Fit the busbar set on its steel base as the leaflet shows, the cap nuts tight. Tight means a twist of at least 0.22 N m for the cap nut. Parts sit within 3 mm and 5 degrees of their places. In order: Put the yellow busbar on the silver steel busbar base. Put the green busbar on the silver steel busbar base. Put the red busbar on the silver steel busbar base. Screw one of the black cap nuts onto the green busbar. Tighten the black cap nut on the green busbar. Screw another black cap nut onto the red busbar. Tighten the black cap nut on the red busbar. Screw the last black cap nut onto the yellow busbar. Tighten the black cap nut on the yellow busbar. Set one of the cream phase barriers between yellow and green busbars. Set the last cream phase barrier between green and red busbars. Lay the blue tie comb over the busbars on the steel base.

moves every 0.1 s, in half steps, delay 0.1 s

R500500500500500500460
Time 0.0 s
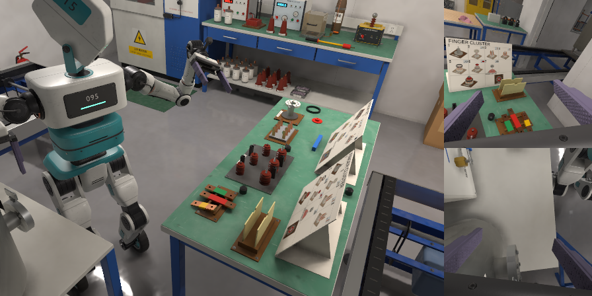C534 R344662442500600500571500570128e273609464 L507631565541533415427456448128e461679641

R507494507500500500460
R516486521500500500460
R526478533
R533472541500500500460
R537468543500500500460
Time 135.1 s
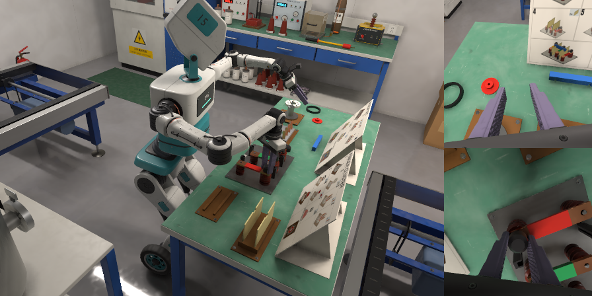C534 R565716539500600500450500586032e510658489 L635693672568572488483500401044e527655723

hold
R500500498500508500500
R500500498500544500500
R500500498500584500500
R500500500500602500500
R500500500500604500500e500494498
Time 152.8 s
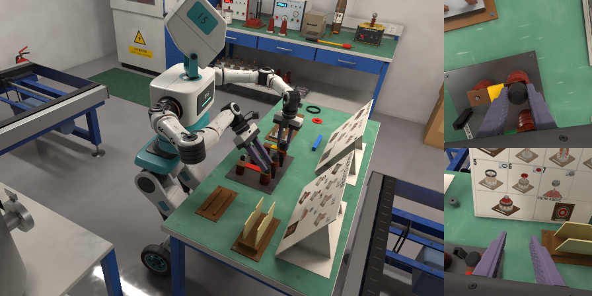C534 R560693516561572466450500413043e486645472 L590715585500600500584500445033e569653657

L500500500500544500500
L500500500500584500500
L500500500500604500500
L500500500500608500500
L500500500500606500500
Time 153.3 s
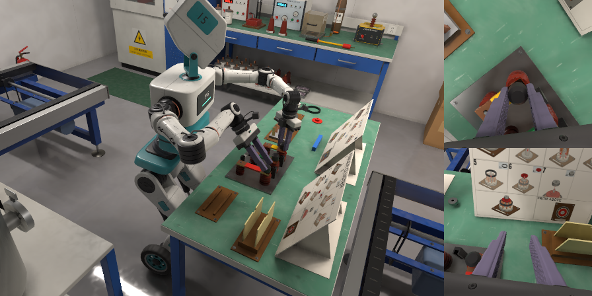C534 R560693516561572466450500413043e486645472 L590715585500600500535500406033e569654657

L500500500500606500500
L500500498500608500500
L500500498500608500500
L500500498500606500500
L500500498500606500500
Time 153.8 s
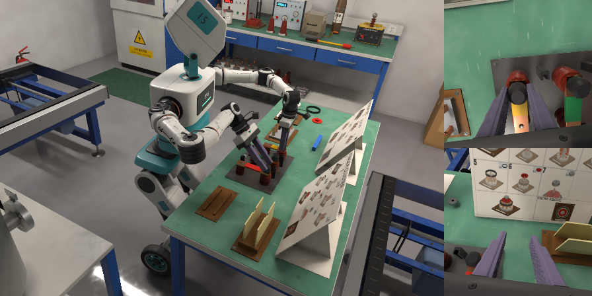C534 R560693516561572466450500413043e486645472 L590715585500600500440500420033e569654657

L500500498500608500500
L500500498500608500500
L498500498500608500500
L498500498500608500500
L498500498500608500500
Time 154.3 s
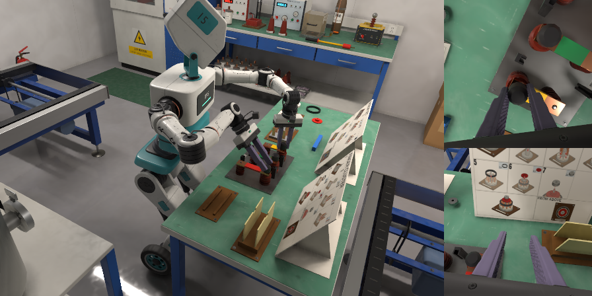C534 R561693516561572466450500413043e486645472 L590715585500600500400500508033e569654657

L498500498502606500500
L498500498502606500500
L498500498500608500500
L498500498500608502500
L496500497502608502500
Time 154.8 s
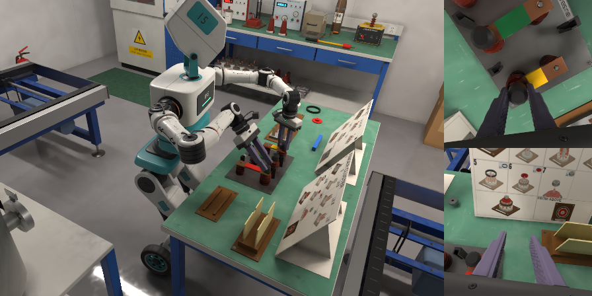C534 R560693516561572466450500413043e486645472 L590715585501600500454500589033e569654657

L496500497500608500500
L496502499500608500500
L496502499502606500500
L498502500502606500500
L498502500502608500500
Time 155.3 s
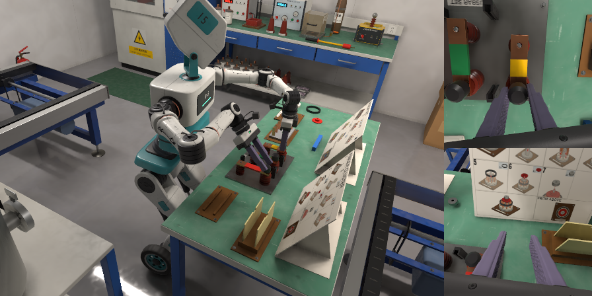C534 R561693516561572466450500413043e486645472 L590715585500600499550500587033e569655657

L498502500502600500500
L498502500502562500500
L498500500502522500500
hold
hold
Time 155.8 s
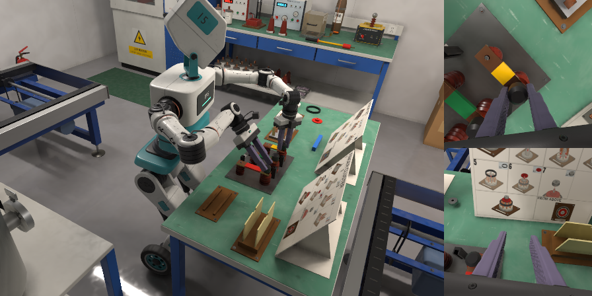C534 R560693516561572466450500413043e486645472 L590715585500600499589500545033e569655657

L498500500502500500510
L498500500502500500509
hold
hold
hold
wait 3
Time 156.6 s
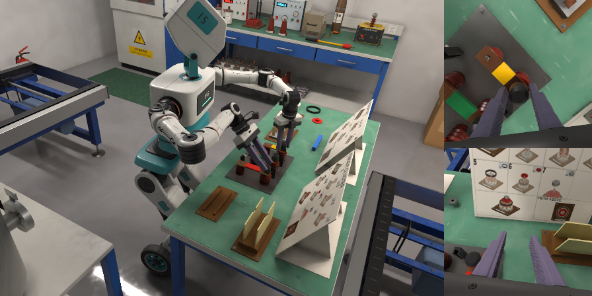C534 R560693516561572466450500413043e486645472 L590715585500600500590500544042e569655657

L502500502500492500500
L500500502500456500500
L500500500500416500500
L500500500500396500500e500494500
L500500500500392498500
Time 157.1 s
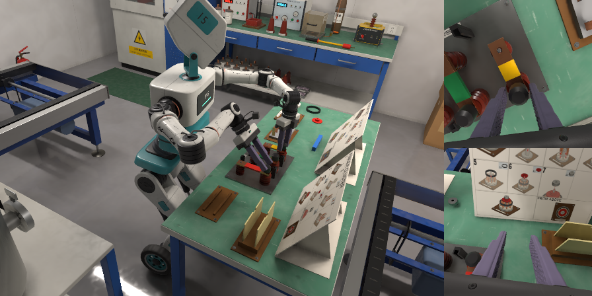C534 R560693516561572466450500413043e486645472 L590715585500600500555500584042e569654657

L500500500500394498500
L500500500500394500500
L500500500500392500500
L500500500500392500500
L500500500498394500500
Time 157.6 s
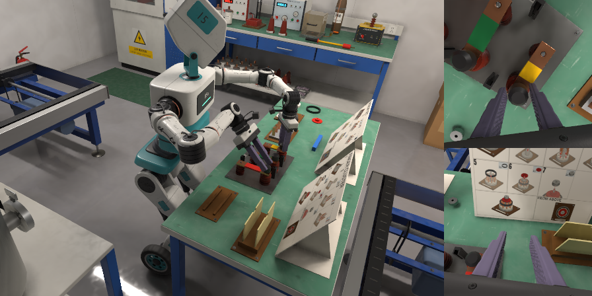C534 R560693516561572466450500413043e486645472 L590715585500600501458499591042e569654656

L500500500498394500500
L500500500500394500500
Re498500500 L500500500500394500500e500494498
L500500500500392500500
L500500500500392500500
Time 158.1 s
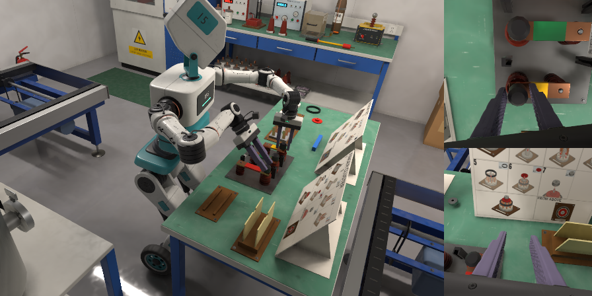C534 R560693516561572466450500413043e486645472 L590715585500600500401500514042e569654657

L500498500500394500500
L500500500500394498500
L500500500500392498500
L500500500500392500500
L500500500500394500500
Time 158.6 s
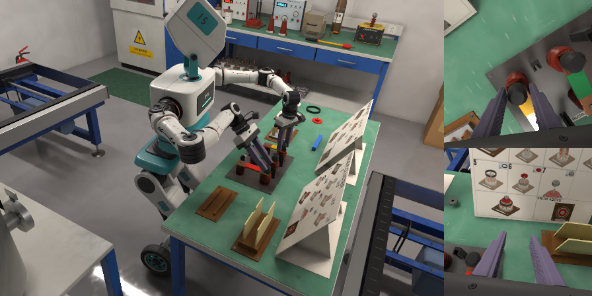C534 R560693516561572466450500413043e486645472 L590715585500600500436500423042e569654657

L500500500500394500500
L500500500500394500500
L500500500500394500500
L500500500500392500500
L500500500500392498500e500492500
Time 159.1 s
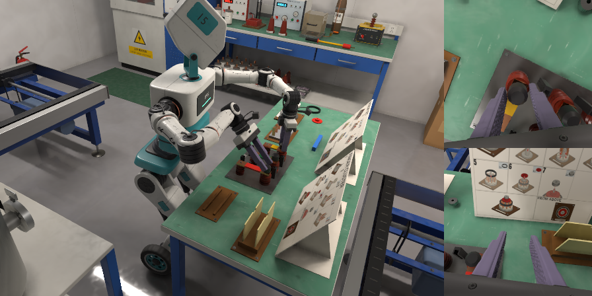C534 R560693516561572466450500413043e486645472 L590715585500600500530500405042e569654657

L500500500500394498500
L500500500500402500500
L500502500500438500500
L500500500500478500500
hold
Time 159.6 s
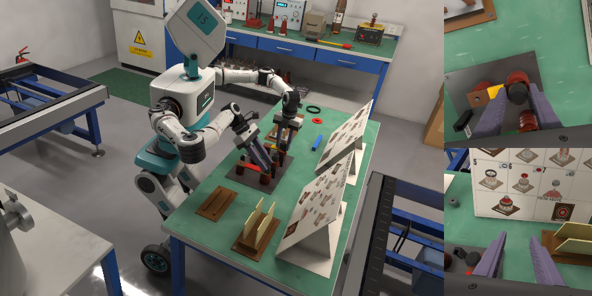C534 R560693516561572466450500413043e486645472 L590715585500600500583500445042e569653657

L500500500500500500460
hold
hold
hold
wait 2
L500500500500508500500
